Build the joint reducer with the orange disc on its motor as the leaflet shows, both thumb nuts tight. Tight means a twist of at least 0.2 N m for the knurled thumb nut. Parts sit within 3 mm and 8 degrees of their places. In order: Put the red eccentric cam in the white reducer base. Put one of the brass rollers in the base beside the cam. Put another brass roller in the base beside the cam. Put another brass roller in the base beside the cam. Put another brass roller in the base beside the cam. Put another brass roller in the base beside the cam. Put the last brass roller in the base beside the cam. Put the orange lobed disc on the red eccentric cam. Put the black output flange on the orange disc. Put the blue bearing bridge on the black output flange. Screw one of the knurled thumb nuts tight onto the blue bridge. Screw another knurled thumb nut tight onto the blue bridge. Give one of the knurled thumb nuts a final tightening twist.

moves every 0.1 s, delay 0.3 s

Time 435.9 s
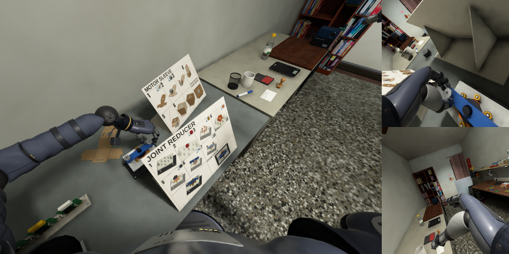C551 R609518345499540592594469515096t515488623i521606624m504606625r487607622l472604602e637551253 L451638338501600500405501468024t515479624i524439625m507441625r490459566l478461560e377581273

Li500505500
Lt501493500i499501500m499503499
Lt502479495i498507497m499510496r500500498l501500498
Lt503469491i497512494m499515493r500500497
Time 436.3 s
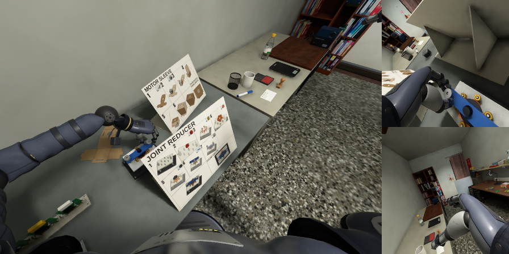C551 R609518345499540592594469515096t515488623i521606624m504606625r487607622l472604602e637551253 L451638338501600500405501468021t515479625i524443625m507443626r490459566l478461560e377581273

Li497513494m499514493l501500497
L497500497500506501500i497514494m498515493r500500497
L494500494500514501500r500500497l500500498
L491500494500518500500t502469489i496517493m499517491l500500498
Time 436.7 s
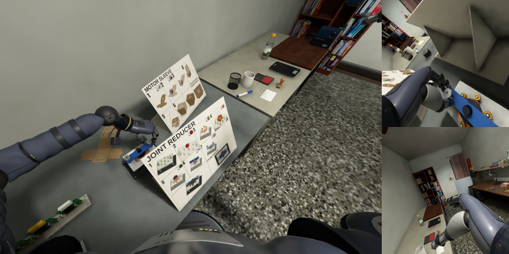C551 R609518345499540592594469515096t515488623i521606624m504606625r487607622l472604602e637551253 L450638338501600500405501468017t515477624i524444625m507444625r490459564l479461558e377581273

L488500495500519500500t503468487i496519491m502520489r500500497l500500498
R497498500 L487501495500520501500t503467486i495523489m501524486l501499498
L486501495499520502500t502466485i495521491m497526487r500499497l500499498
L485501497499519502500l500499498
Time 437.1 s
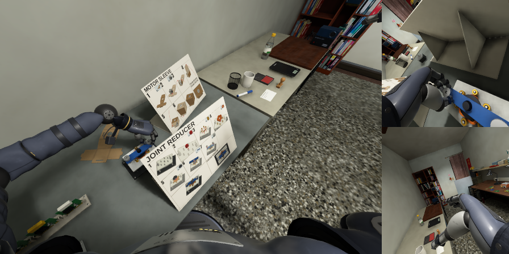C551 R609518345499540591594469515096t515488623i521606624m504606625r487607622l472604602e637551253 L449638337501600501401501485015t515472624i524442626m503442627r490460561l479460556e377581273

R496498498 L484502499499519502500r500499498l500500498
L485503499499513502500
L487503499t499475488i495523490m501531485r499499499l500499499
hold
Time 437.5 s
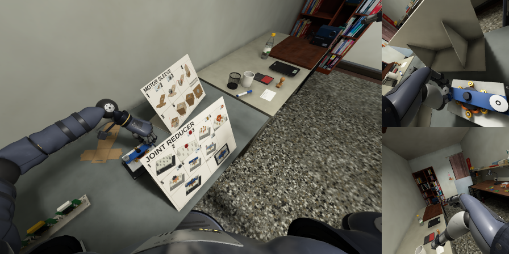C551 R609518345498540591594469515096t515488623i521606624m504606625r487607622l472604602e636553255 L447638336502600501401502514012t519465622i525441626m504435629r490459558l479459553e379582277

hold
L492503503t497488494m499527487r500499499
R497500503 L497503505t498498499i504517493m498522489r500500501l500500501
L498503505t496513505i505503498m498505496r500502503l501501504
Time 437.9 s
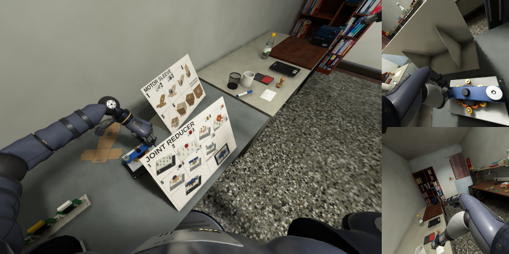C551 R608518345498540592594469515096t515488623i521606624m504606625r487607622l472604602e636553256 L447638335502600499404502526000t522452617i518440626m505434630r490458557l478459551e381582280

L498502504t494524507i505488500m496494497r500501506l501502506
L498501506t494527508i503484501m499489498r500501508l500501504
R500500502 L500501508t494526506m499490497
Re501494494 L502501506501496500500t496515502m499493498r500501503l500500502
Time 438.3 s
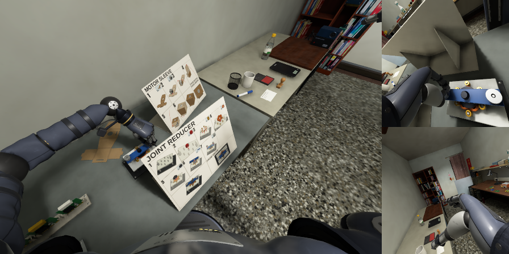C551 R609518345499540592594469515096t515488623i521606624m504606625r487607622l472604602e637552254 L448638335501600499404501526000t521451617i521444625m507438628r490458558l478459553e382583281

L502500503501492500500t499504500m500499499r500500502
R499499498 L501499500500488500500m500501501
L501500500500485500500
L501501502500483500500t500499500l500501501e491496491
